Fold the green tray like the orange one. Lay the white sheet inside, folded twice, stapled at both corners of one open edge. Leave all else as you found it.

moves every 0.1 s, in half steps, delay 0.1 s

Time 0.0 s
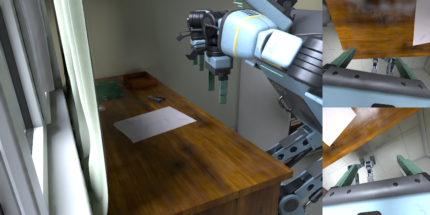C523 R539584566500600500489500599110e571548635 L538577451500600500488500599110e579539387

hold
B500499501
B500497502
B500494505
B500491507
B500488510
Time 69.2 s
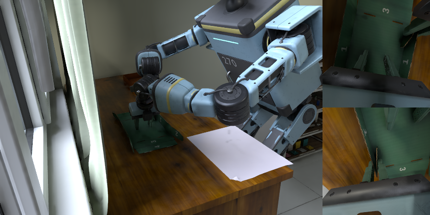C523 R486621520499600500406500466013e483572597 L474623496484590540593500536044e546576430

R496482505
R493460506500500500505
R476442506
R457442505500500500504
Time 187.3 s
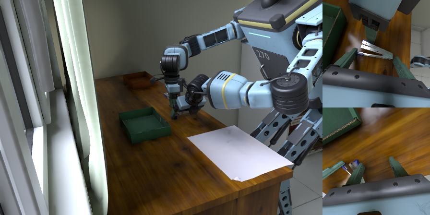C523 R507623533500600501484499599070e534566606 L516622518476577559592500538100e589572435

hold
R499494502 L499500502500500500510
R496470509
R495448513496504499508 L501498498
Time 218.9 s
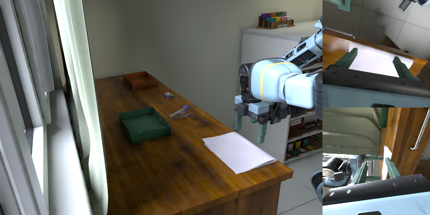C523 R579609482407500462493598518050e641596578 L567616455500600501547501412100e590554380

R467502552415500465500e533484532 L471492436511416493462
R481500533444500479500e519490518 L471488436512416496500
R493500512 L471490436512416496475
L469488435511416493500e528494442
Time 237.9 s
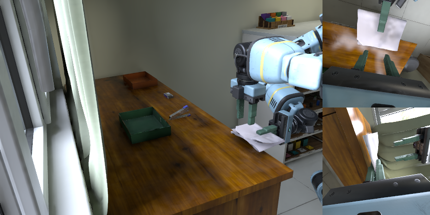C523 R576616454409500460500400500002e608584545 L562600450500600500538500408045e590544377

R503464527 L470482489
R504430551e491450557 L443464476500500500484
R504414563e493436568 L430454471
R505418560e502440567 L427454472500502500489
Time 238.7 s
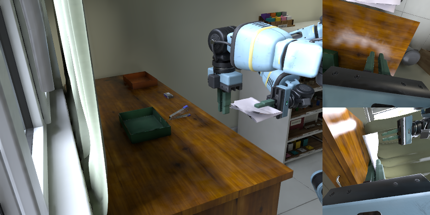C523 R578597468409500460500400500002e607570560 L541586442501600500538500407012e589538381

hold
hold
hold
hold
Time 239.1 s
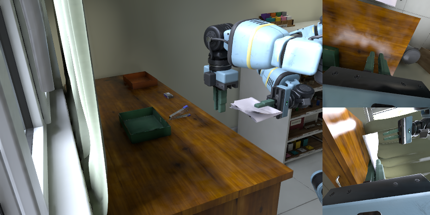C523 R578597468409500460500400500002e607570560 L539585441500600500538500407012e589537382

R500502500
hold
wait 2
R490500509500484500500
R483500517500468500500
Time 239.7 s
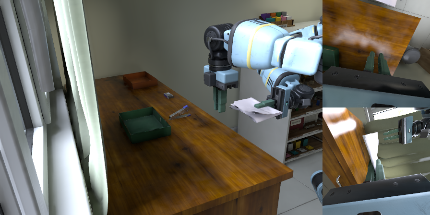C523 R578598468409500460500400500002e607571560 L539585441500600500538500407012e589537382

R480500524500460500500
R480500524500460500500
R480498524500460500500
R482500525500460500500e546474560
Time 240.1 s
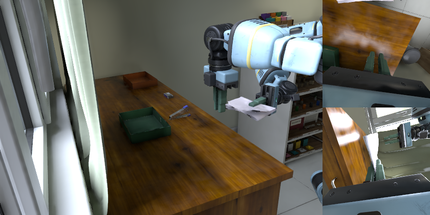C523 R574598472422499437500400501002e612559574 L539585441500600500538500407012e589537382

R484500524500462500500e551498556
R484502526500464500500e542502542
R484502526503464499500
R482500525502464501500
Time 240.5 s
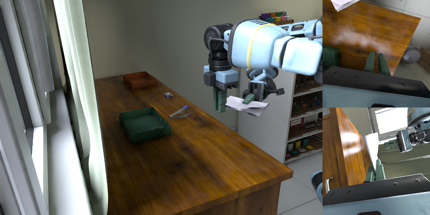C523 R570598478442499418500400501002e622557585 L539585441500600500538500407012e589537382

R484500524500464500500
R486500525500462500500e480464486
R491500518508470495500e488474491
R497502507521486491500e501472503
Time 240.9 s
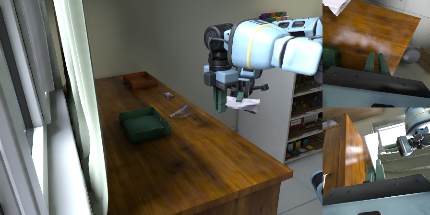C523 R566598483466499406501400500002e620549585 L539585441500600500538500407012e589537382

R502500501527498491500e506468507 L500500500
R503502499530500490500e506464507
R502502501530500490500
R502502501529500492500
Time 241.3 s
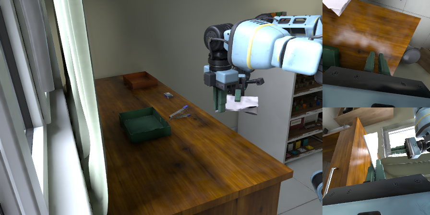C523 R566598484473518406494402482002e621543586 L539585441500600500538500407012e589537382

R502502501529500492500e490444486
R502502501530500490500
R501500498520510493500
R499502491508522497500
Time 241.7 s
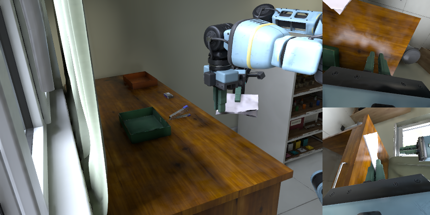C523 R566598485474540412488408462002e619531583 L539585441500600500538500407012e589537382

R502502490501530498500
R502500490501532498500
R501500492502532501500e535612526
R500502494502532501500e528602511
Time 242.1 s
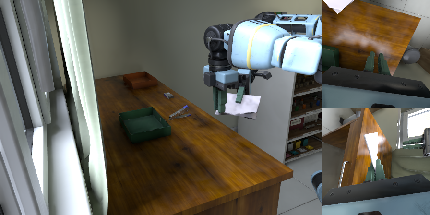C523 R567599482459544420478410462002e624545589 L539585441500600500538500407012e589537382

R498500495499534502500
R498498493499534502500
R499498491500534500500
R502498490500534500500
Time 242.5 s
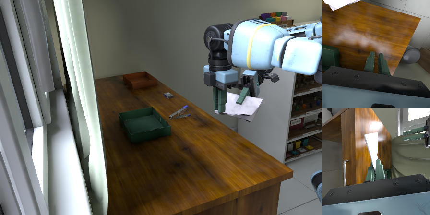C523 R567599481441544432470410468002e629564589 L539585441500600500538500407012e589537382

R502500488495530507500
R503500486489522517500
R503500486486518525500
R504498484485518528500
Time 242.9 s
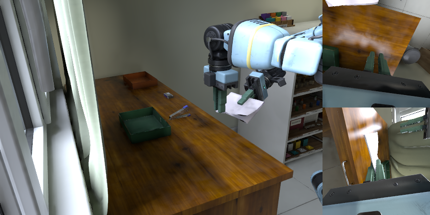C523 R567598478426538445469408478002e628576583 L539585441500600500538500407012e589537382

R505498482485518528500
R506498485485518528500e522568464
R506498485485518528500
R506498485486516527500
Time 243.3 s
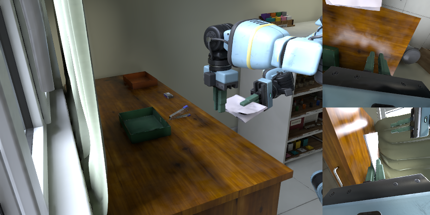C523 R568598475414516452486401492002e633591577 L539585441500600500538500407012e589537382

R506498489490512520500
R503498497494506511500
R500498500
hold
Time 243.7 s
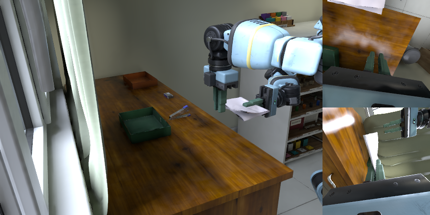C523 R569598473408500460500400500002e637601570 L539585441500600500538500407012e589537382

hold
B501499500
B502496500
B504491500
B506487500
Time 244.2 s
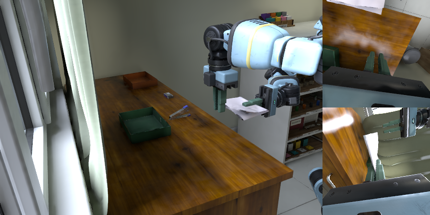C523 R569598473409500460500400500002e637601571 L539585441500600500538500407012e589537382

B508483500
B509479500
B511475499
B512472499
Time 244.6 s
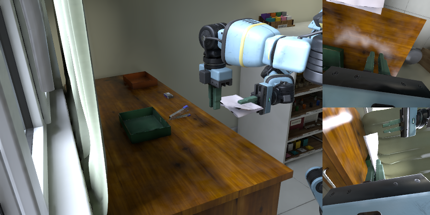C523 R566598480409500460500400500002e634601578 L536585448500600500538500407012e586537389

B514469500
B515467500
B516465500
B517464499
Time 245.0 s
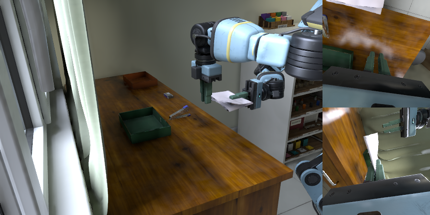C523 R561598494408500460500400500002e629601592 L531585462500600500538500407012e581537403

B517462499
B517461499
B517461500
B517462500
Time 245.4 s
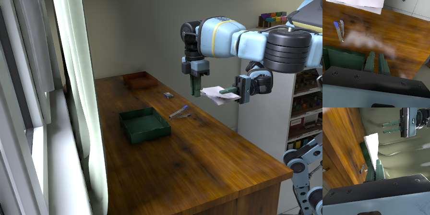C523 R555598511408500460500400500002e623600608 L525585479500600500537500407012e574537420

B517463500
B517464499
B516466499
B514468500
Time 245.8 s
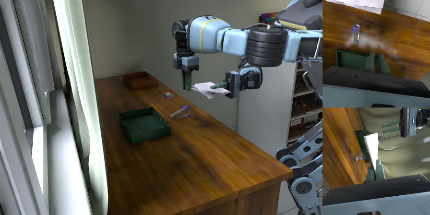C523 R548598527408500460500400500002e617600625 L518585495500600500537500407012e568537436

R501500498 B513471500
B512474500
B511477499
B509480500
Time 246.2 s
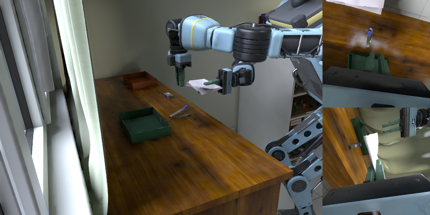C523 R543598541408500460500400500002e612601638 L513585509500600500537500407012e563537449

B507484500
B505489500
B503493499
hold
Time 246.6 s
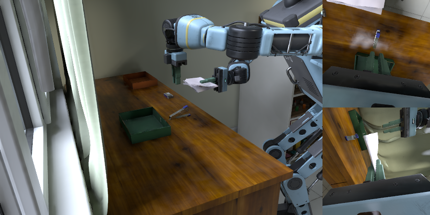C523 R540598548408500460500400501002e609601645 L510585516500600500537500407012e560537457

hold
hold
hold
hold
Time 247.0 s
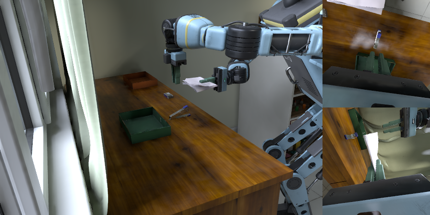C523 R540598549408500460500400500002e609601646 L510585517500600500537500407012e560537458

hold
R504530478 L519542505
R511560455500502500500 L539582510
R513572443500504500500 L549602512
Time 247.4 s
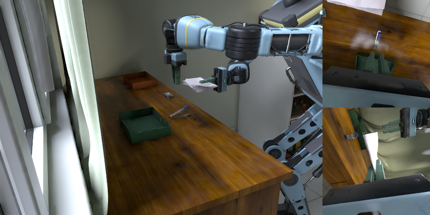C523 R540600547408500460500400500002e610602644 L511588518500600500537500407012e560539457

R513568443e506540438 L544592513e504542484
R513564438500502500500e503534435 L529558509
R513552438500502500500e504532433 L509520504
R509530459501502498500
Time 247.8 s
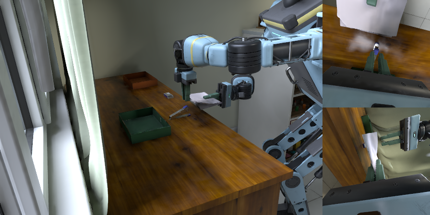C523 R543615535407500462500400500002e612611631 L520606520500600500537500407012e560548454

R504510484
L500498500
hold
hold
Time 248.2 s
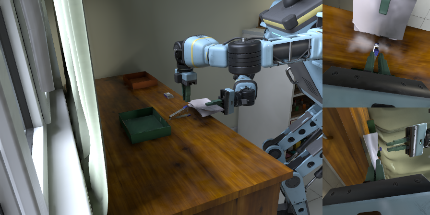C523 R544618529407500463500400500002e612614625 L520607520500600500537500407012e560548454

hold
hold
L501500498
hold
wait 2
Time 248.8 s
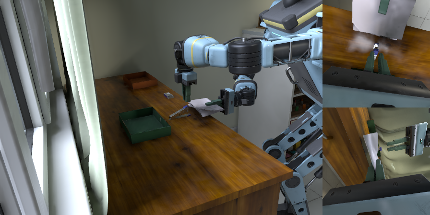C523 R544618529407500463500400500002e612614625 L520607520500600500537500407012e561548453

R495502490503500493500
R491504479505500487500
R488504474506500483500
R490506477506500483500
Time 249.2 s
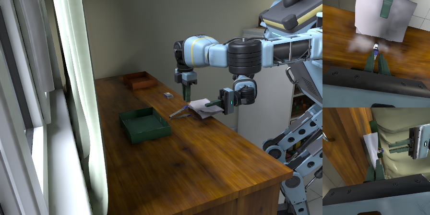C523 R543619527407507463493400498002e611614623 L520607520500600500537500407012e561548453

R495502485504498489500
R498502495
R491500496
R479500492
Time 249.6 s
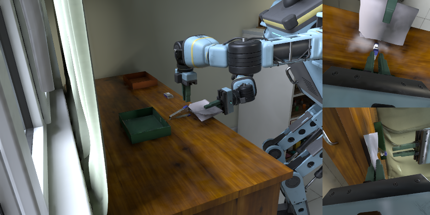C523 R542620524408514463487401495002e608613620 L520607520500600500537500407012e561548453

R476500491
R476500491
R476500491
R478500491
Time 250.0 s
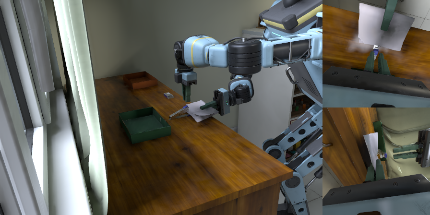C523 R537619522408514463487401495002e606613618 L520607520500600500537500407012e561548453

R485500494
hold
hold
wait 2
L466506487500500500523
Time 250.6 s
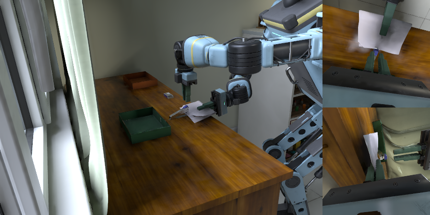C523 R534619521408514463487401495002e605612616 L520607520500600500537500407012e561548453

L435516475500500500528
L429534473
L442550478
L466568487
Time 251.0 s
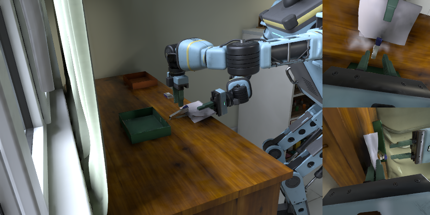C523 R534619521408514463487401495002e605612616 L510610516500600500537500407040e560550457

L489574496
L500552500
L500520500
hold
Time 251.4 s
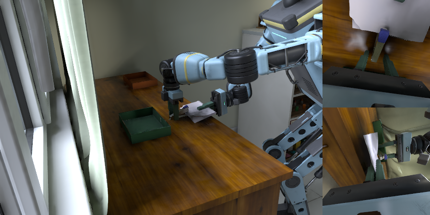C523 R534619521408514463487401495002e605612616 L506623514501600500537500407040e560557460

hold
L502500501500500500482
hold
L500500500
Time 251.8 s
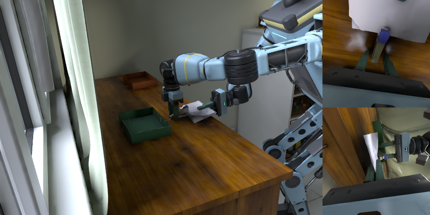C523 R534619521408514463487401495002e605612616 L506624514500600500537500407032e560557460

hold
L500500500500500500489
hold
hold
